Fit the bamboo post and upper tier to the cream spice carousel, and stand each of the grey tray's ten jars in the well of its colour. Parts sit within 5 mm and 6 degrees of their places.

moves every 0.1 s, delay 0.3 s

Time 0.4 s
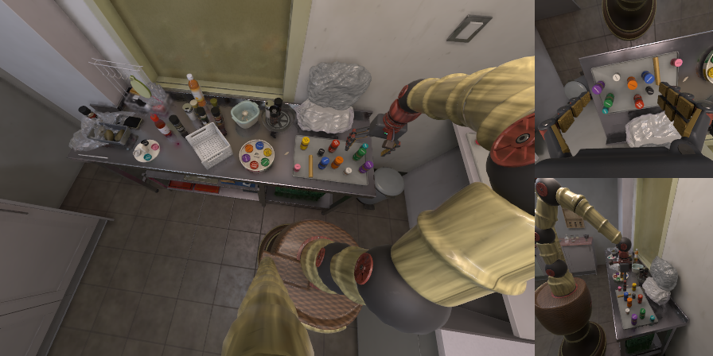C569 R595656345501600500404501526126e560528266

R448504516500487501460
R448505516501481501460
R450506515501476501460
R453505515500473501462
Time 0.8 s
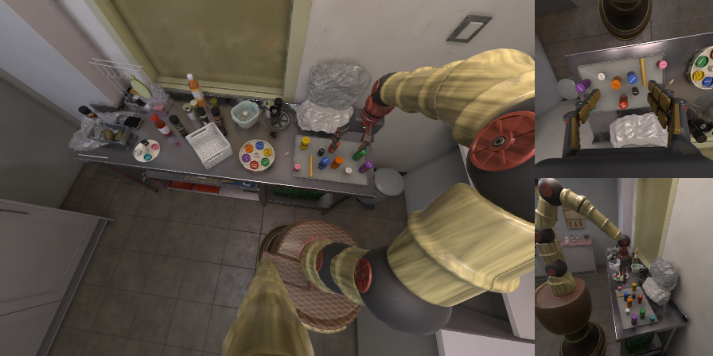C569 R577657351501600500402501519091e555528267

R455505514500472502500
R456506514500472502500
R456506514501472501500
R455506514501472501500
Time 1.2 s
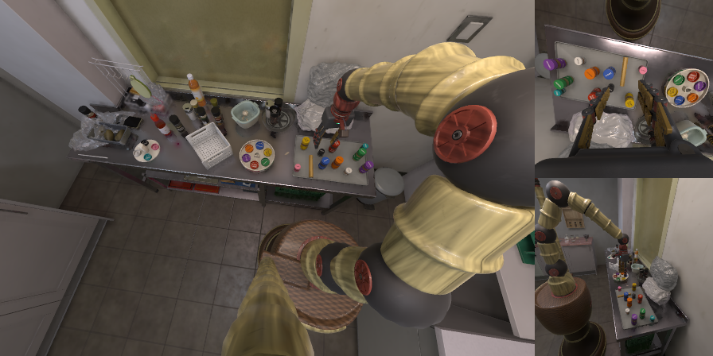C569 R555660358502600500401501484055e550529272

R455506514500472501500
R456507514500472502500
R456507514500471502500
R456507514500471501500
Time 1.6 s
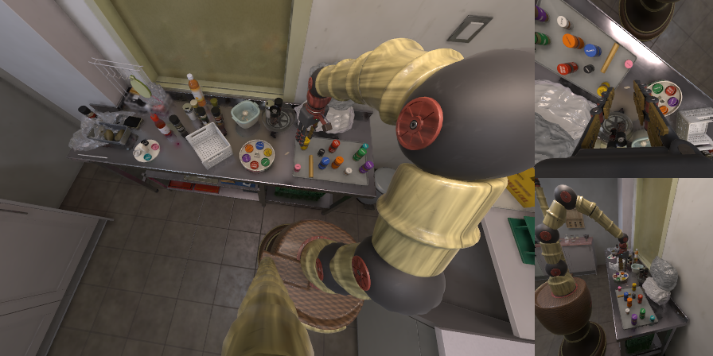C569 R536663364501600500416501446039e545532278

R454508514501472501500
R453509515501473501500
R451509516500477501500
R450510516500482501500
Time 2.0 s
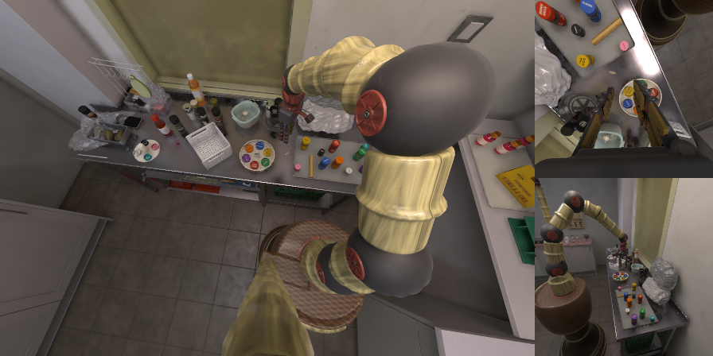C569 R516667371501600499446500416039e537536287

R454512515501488501500
R460513512501494501500
R471511508
R483509505
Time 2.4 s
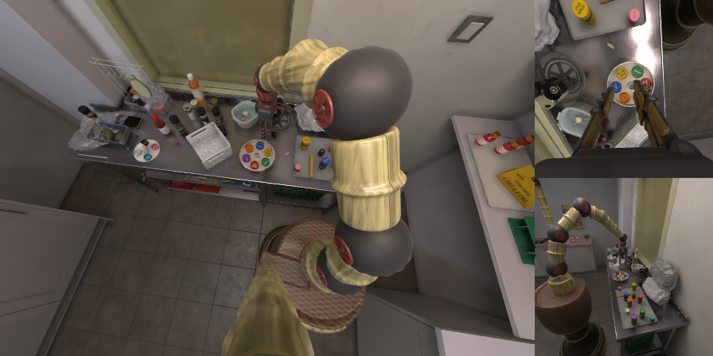C569 R495672378501600499475499403040e528542295

R493505502
hold
hold
hold
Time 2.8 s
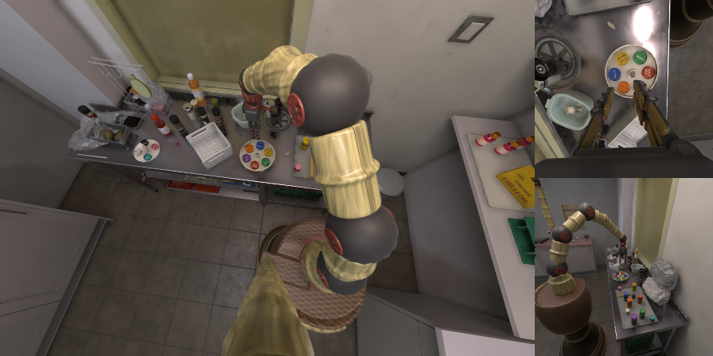C569 R484677381501600500478500403039e521548301

hold
hold
hold
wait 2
R501497498
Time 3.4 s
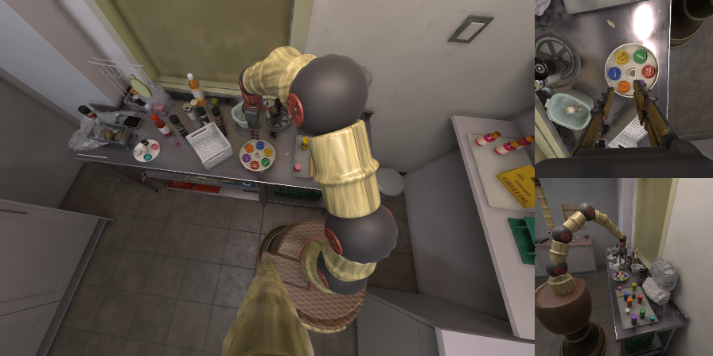C569 R484677381500600500478500403040e520549302

R502496498
hold
R501497498
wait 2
R501504498
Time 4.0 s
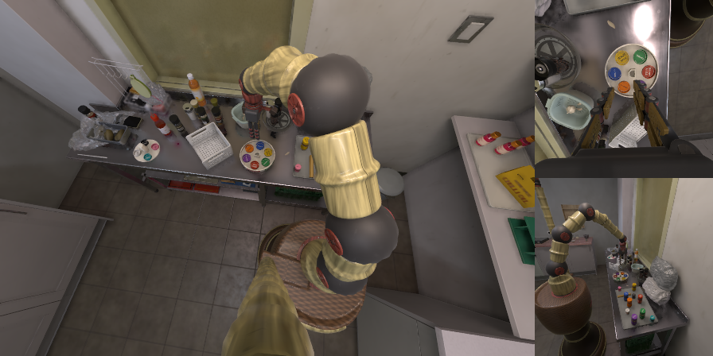C569 R484677381500600500478500403039e520548301

R501511496
R500522491500499501500
R498531486
R498540483
R499544483
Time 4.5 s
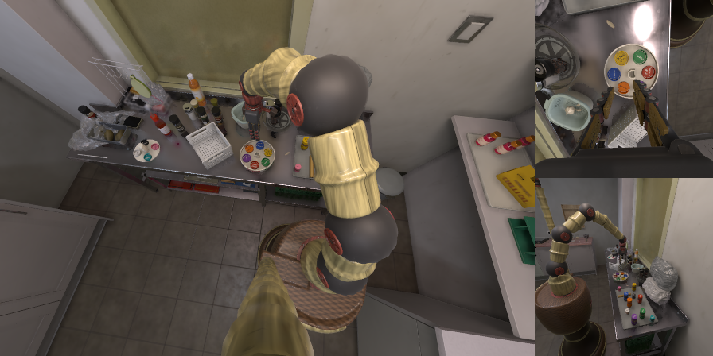C569 R484679381500600500478500403040e520549302

R500544489500499500500
R500538496
R501527499
R501515498
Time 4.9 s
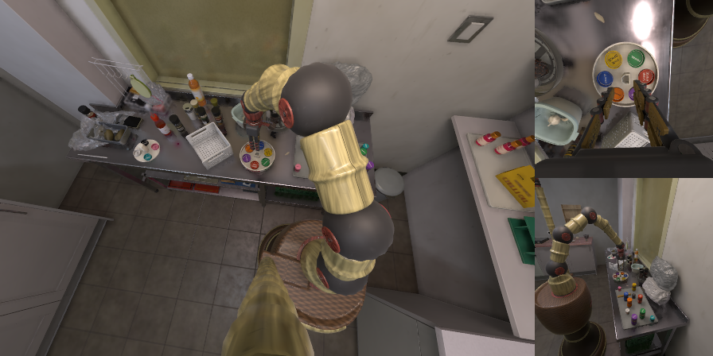C569 R483696375500600500478499402040e517555305

R501505498
hold
hold
hold
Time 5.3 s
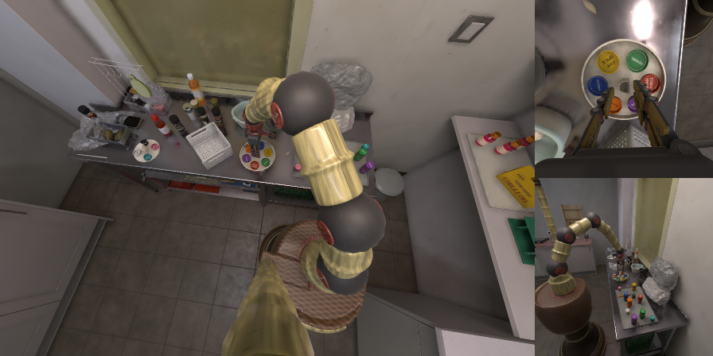C569 R483710374500600499479499402039e514562310

hold
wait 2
R500500499501500500500
R500504500
R500509500
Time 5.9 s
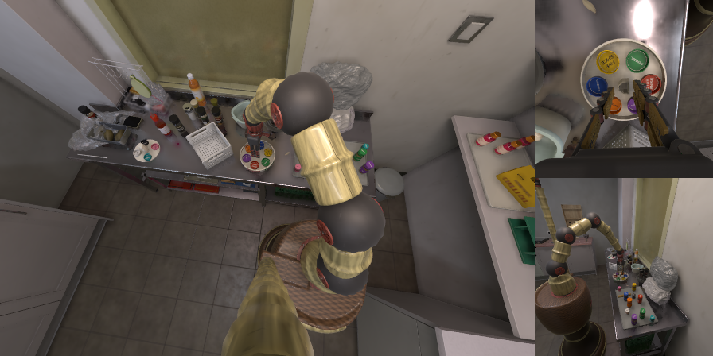C569 R483710374500600499479499402039e514562310

R500511499
R501510499
R501505499
R501501499
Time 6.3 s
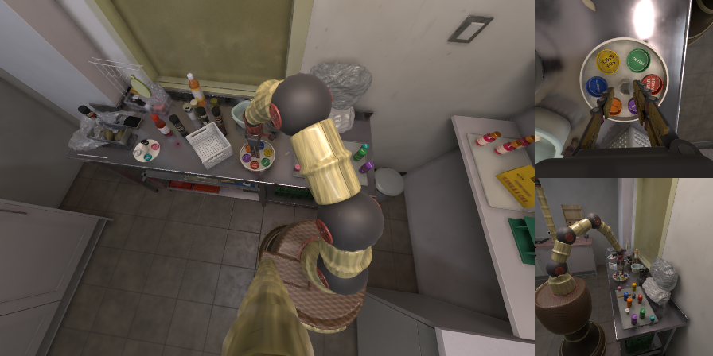C569 R483712374500600500479500402040e514564312

hold
hold
hold
hold
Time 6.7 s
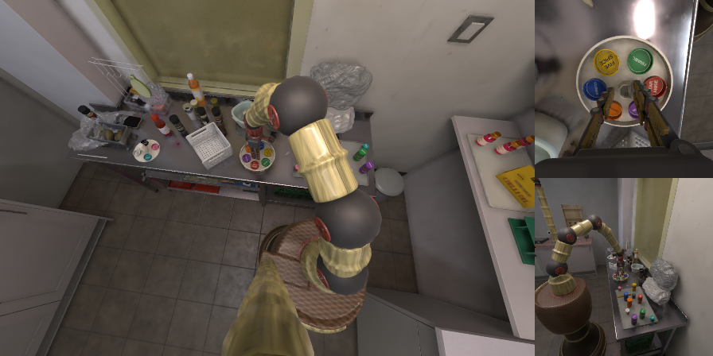C569 R483716374500600500479500402039e513566313

R501498498500501500483
hold
R500498499
hold
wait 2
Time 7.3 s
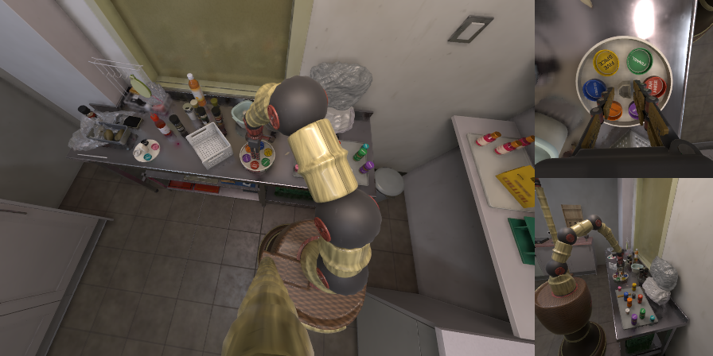C569 R483716374500600500478500402039e513566313

hold
hold
R501498500501502500500
R501498500501506500500
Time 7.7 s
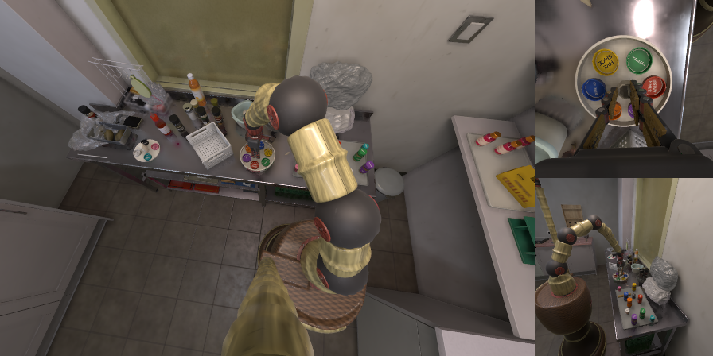C569 R483716374500600500478500402026e513566313

R501498500501514500500
R501498500501523500500
R501498499501533500500
R501498499500542500500
R501498499500547499500
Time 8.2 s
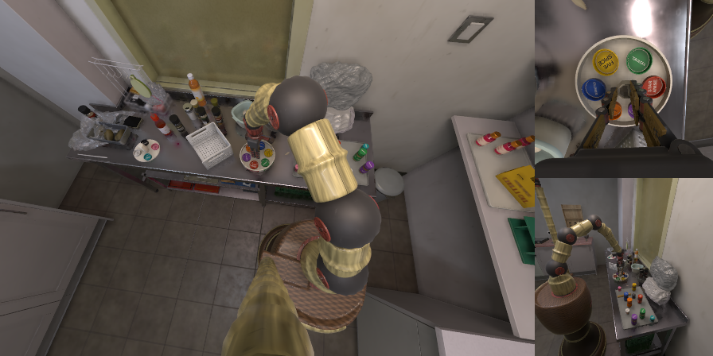C569 R483716374500600500468500405026e513566313

R501498499500549499500
R501498498500550499500
R500498498500550500500
R500498498500549500500
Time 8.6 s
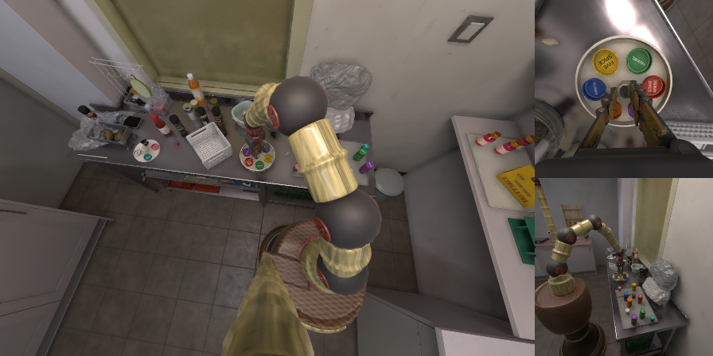C569 R483716374500600500421500438026e513566313

R500498497500549499500
R499498497500545499500
R499498497500538500500
R499498498500528500500
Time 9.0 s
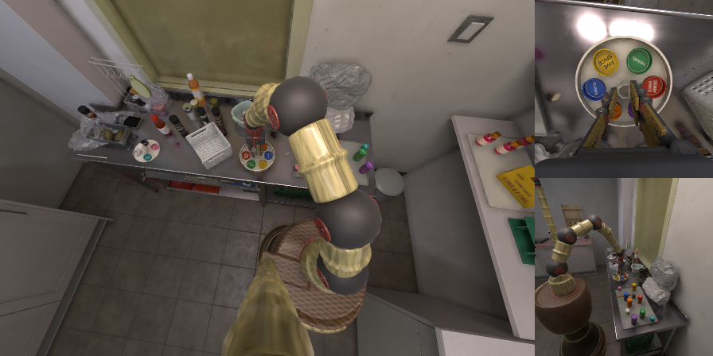C569 R483716374500600500400500508026e513566312

R498498498500518500500
R498498498500510500500
hold
hold
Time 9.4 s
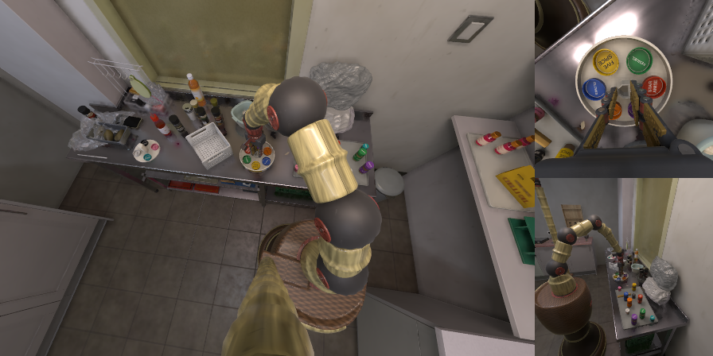C569 R483716374501600500420501560026e512566312

hold
hold
hold
R501498499500500500500
hold
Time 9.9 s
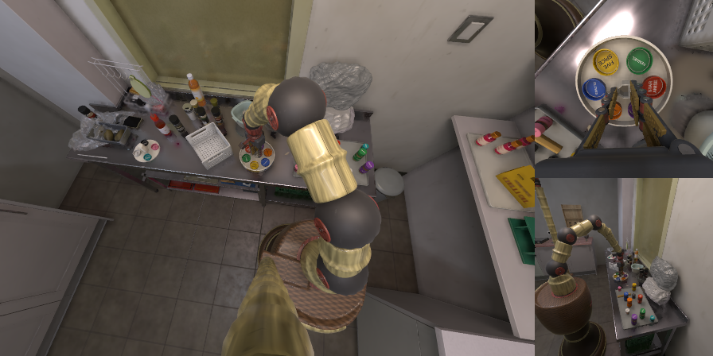C569 R483716374501600500426501568026e512566312

hold
hold
R501498499500500500500
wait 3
R501498499500500500511
hold
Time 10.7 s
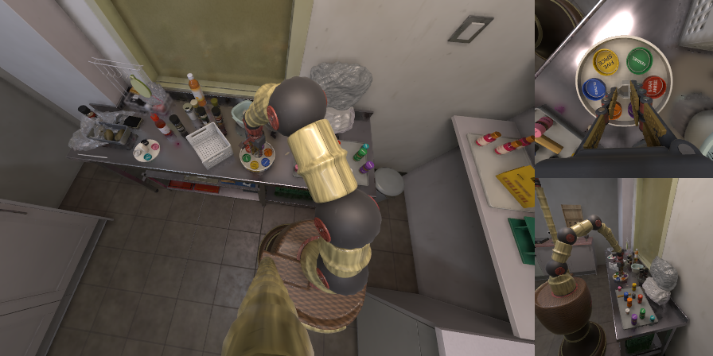C569 R484716374501600500427501568026e513566313

hold
hold
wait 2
R500497498
R499492498500499501500
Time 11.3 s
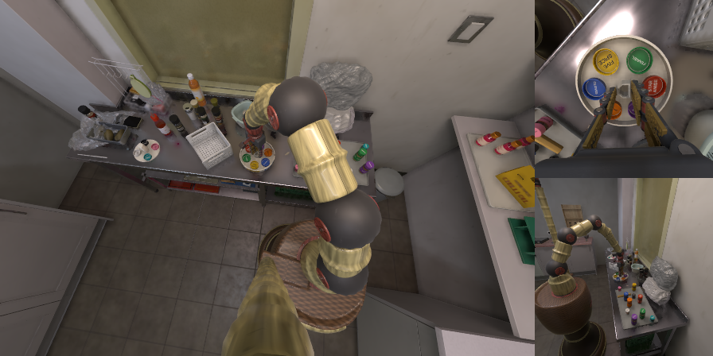C569 R484716374501600500427501568035e513566313

R500486498
R507479496
R516477493500499500500
R531480487500496500500
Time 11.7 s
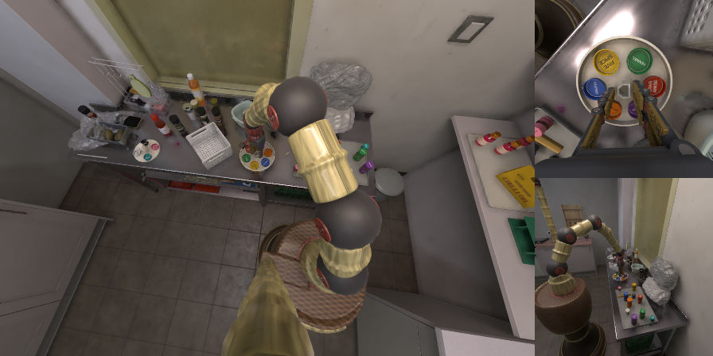C569 R483715374501600500426501568037e513565312

R543486483500494500500
R550490481500489500500
R552492480499485500500
R553494480499483500500
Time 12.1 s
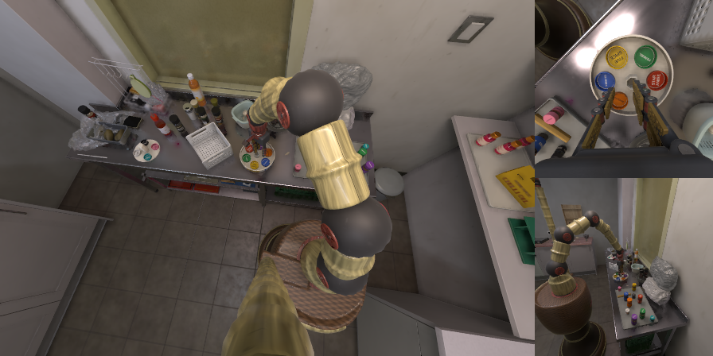C569 R490707371501600500424500565037e519558307

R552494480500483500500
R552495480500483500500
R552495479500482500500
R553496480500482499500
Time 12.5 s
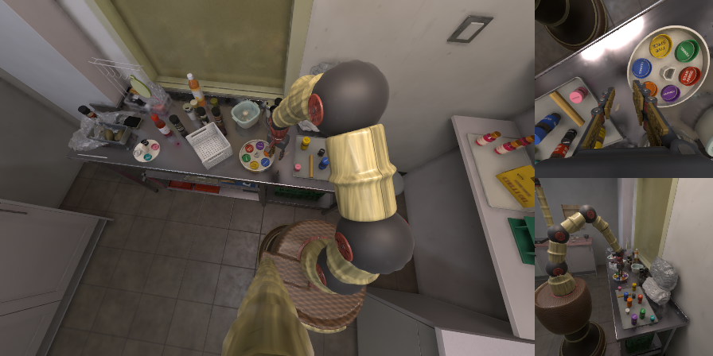C569 R512704364499600500413500549037e530551302

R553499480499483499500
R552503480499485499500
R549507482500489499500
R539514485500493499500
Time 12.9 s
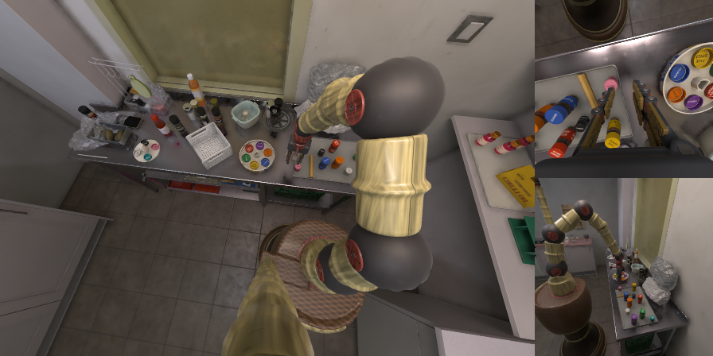C569 R534702356499600500403499525037e542546297

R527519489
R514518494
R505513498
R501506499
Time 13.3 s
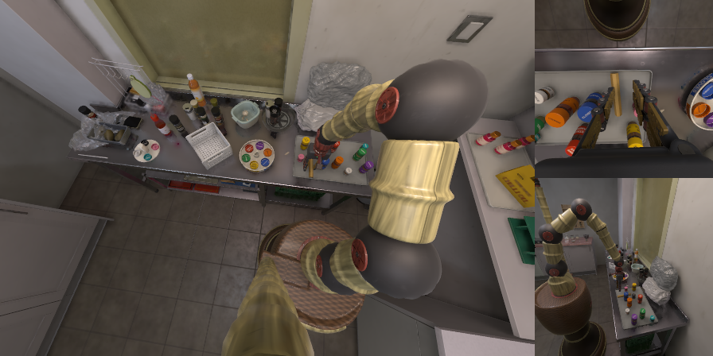C569 R554706349498600500400498508037e551546296

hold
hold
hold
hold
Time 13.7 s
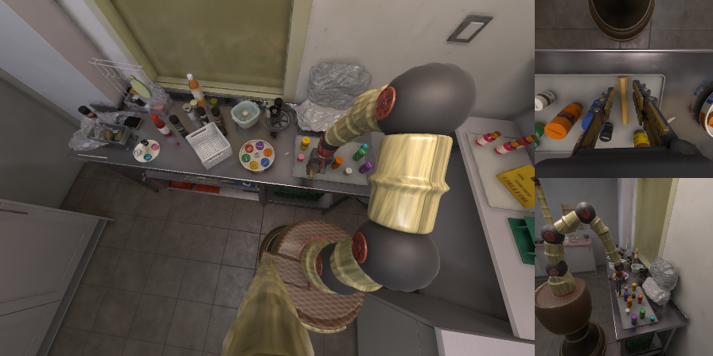C569 R557712347499600499400499508037e554550299

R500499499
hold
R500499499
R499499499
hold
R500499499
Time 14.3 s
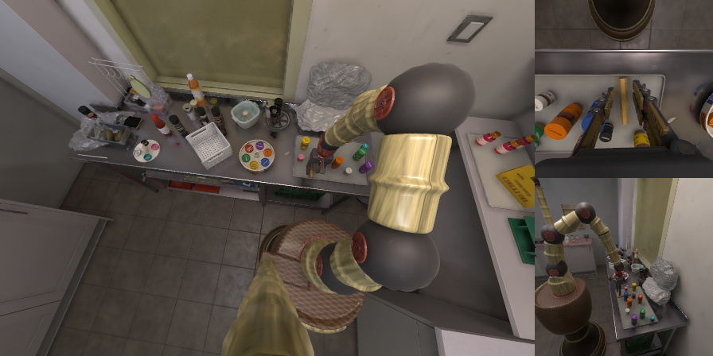C569 R557713347500600499400500508037e553550300

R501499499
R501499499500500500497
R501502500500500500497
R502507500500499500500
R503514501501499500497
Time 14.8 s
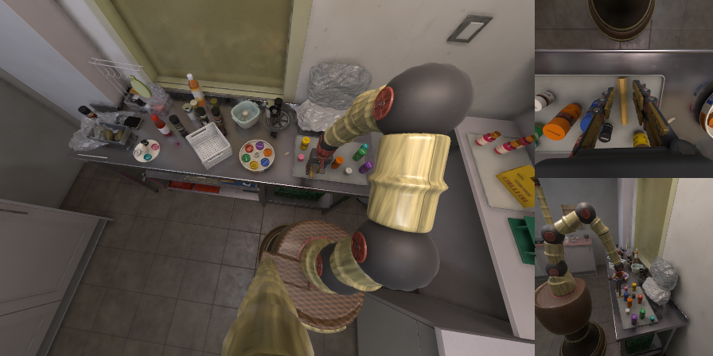C569 R557713347500600499400500508037e553550300

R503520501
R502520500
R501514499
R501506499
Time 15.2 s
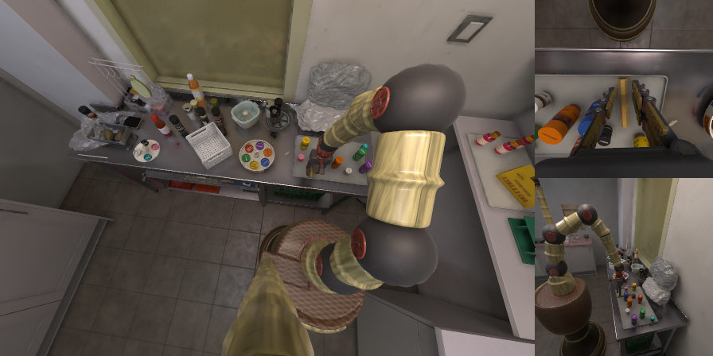C569 R558716348500600499400500507034e554553303

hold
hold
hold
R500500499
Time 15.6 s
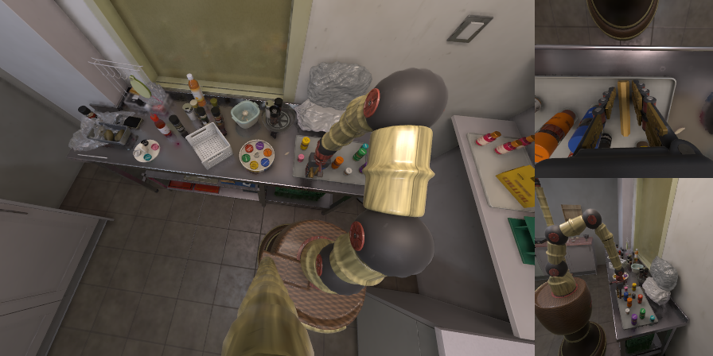C569 R558723348500600500400500507034e554557307

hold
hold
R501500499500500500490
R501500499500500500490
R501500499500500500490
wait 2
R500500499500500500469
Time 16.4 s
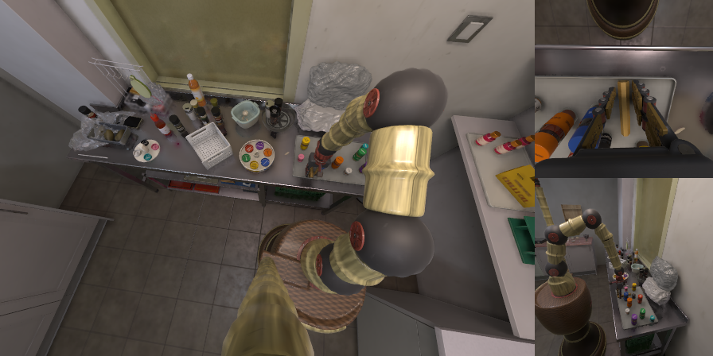C569 R558723348500600500400500507034e554558307

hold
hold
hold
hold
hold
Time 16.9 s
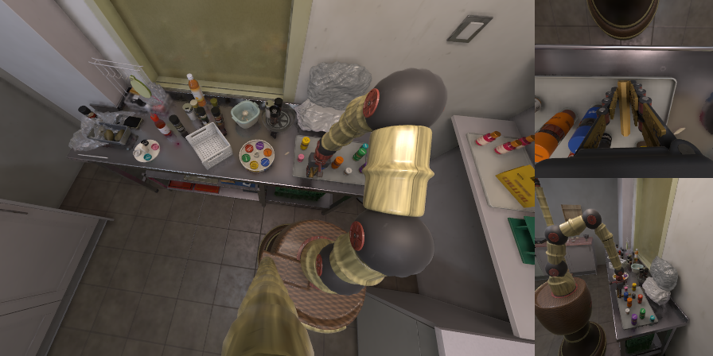C569 R558723348500600500400500507024e554558307

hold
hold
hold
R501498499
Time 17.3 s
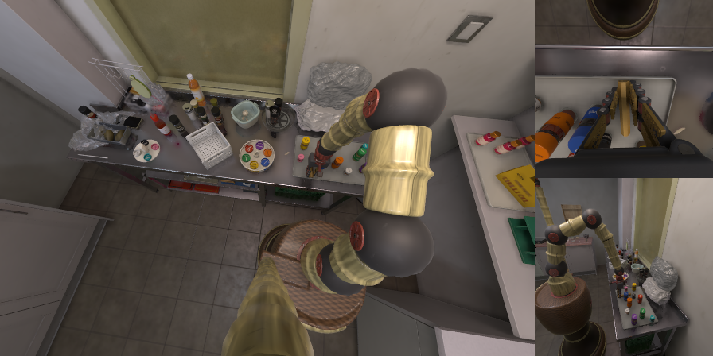C569 R558723348500600500400500507022e554558307

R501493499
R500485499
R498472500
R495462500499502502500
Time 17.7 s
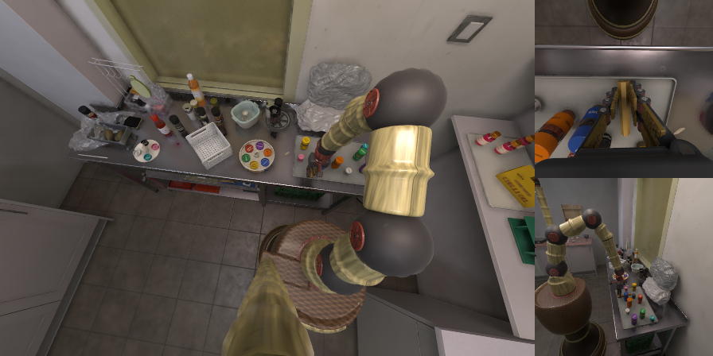C569 R558723348500600500400500507021e554558307

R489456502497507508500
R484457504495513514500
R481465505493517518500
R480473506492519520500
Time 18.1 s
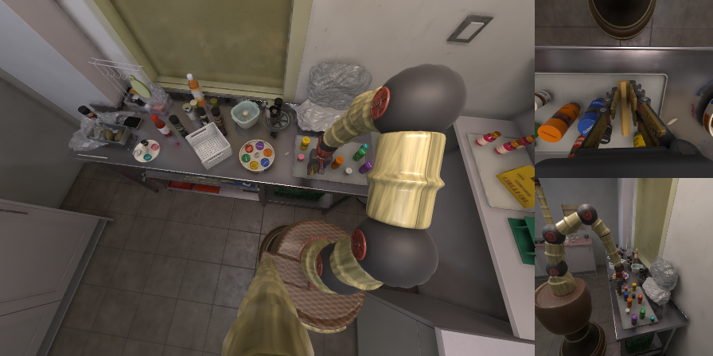C569 R557713348499600500400499508021e553551300

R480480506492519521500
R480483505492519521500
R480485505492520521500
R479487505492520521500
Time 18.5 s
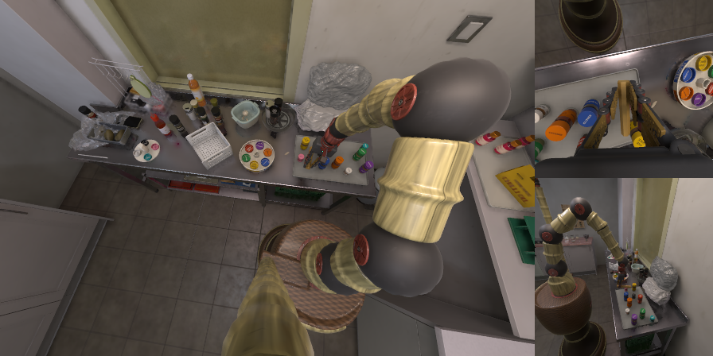C569 R549698351476597494407479531021e557545295

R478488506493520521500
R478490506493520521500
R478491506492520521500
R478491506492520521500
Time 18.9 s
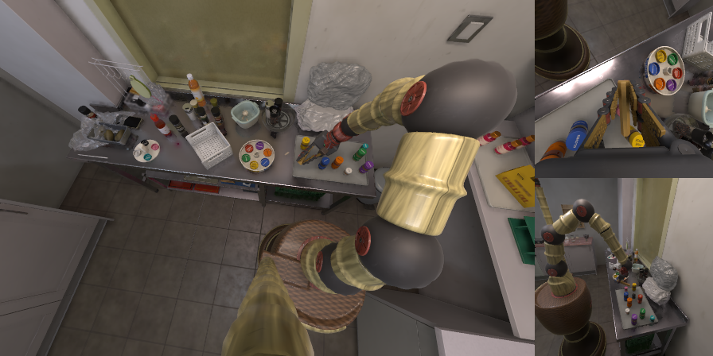C569 R540692353447584494429460558021e562548298

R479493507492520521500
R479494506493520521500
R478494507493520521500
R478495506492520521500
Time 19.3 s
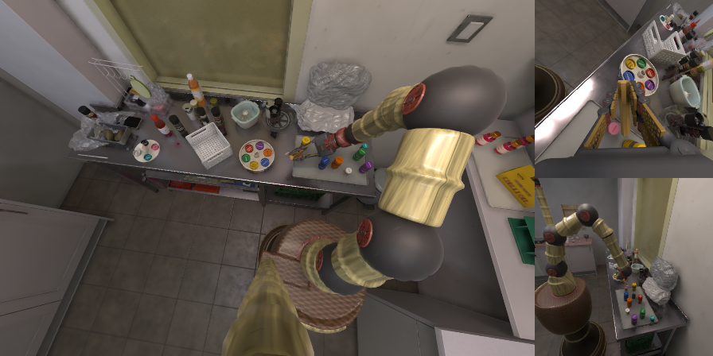C569 R530688356424565504462452579021e567553302

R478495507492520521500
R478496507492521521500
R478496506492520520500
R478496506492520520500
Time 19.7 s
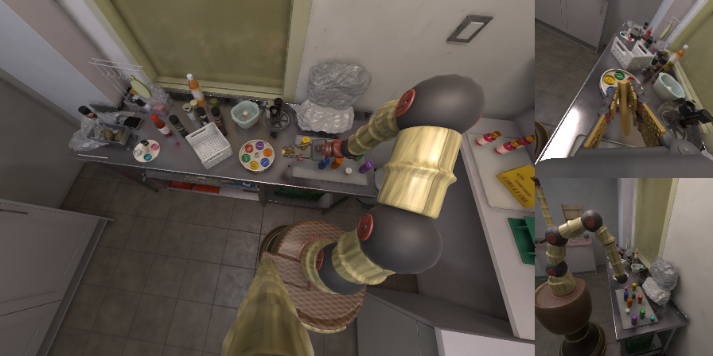C569 R520686360412542521501456590021e570560307

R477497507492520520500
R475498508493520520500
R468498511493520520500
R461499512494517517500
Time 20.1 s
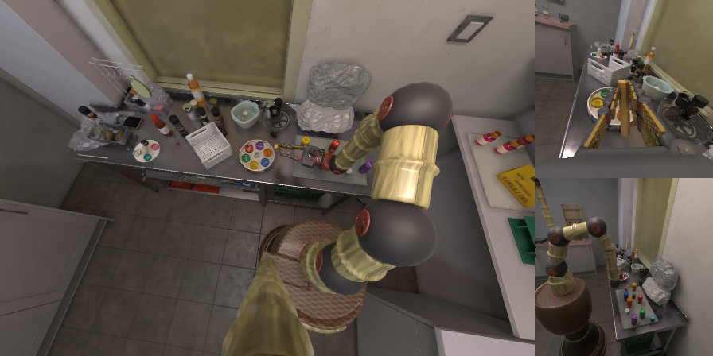C569 R510685363412519543538473589021e566569312

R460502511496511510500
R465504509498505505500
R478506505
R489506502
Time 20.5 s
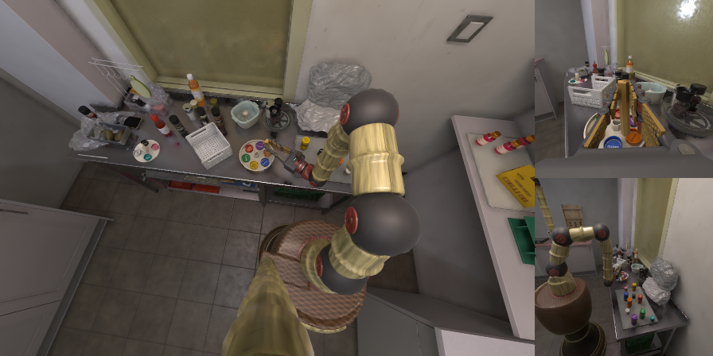C569 R497684368424502565565496576021e549578319

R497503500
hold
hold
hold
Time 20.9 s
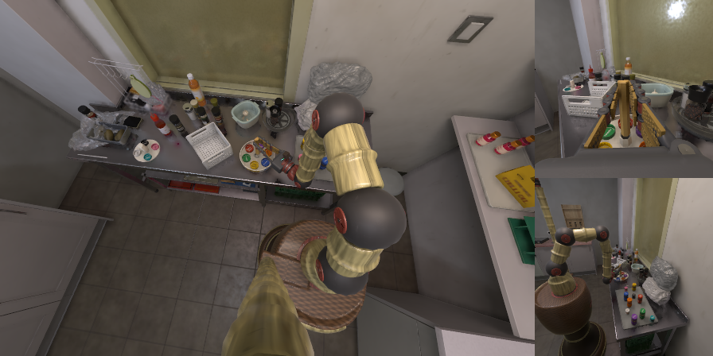C569 R487686371427500568568500573021e538582321

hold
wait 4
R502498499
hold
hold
